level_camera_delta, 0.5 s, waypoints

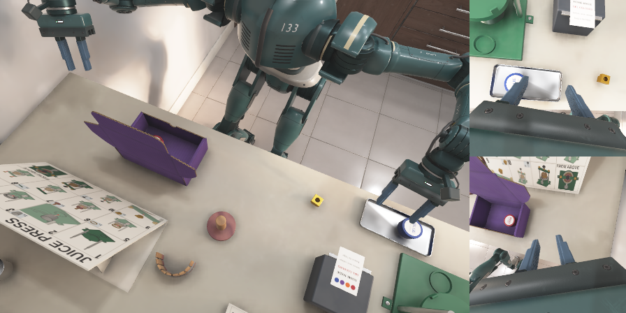R -401 540 526, 2 86 -51, -100 1 -1, 33. L 420 655 175, -27 86 -43, -84 0 54, 74. Base. Camera 1604, 2 90 44, 100 -2 0

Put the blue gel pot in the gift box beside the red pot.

R500500500 L577508483499501502500 B500500500
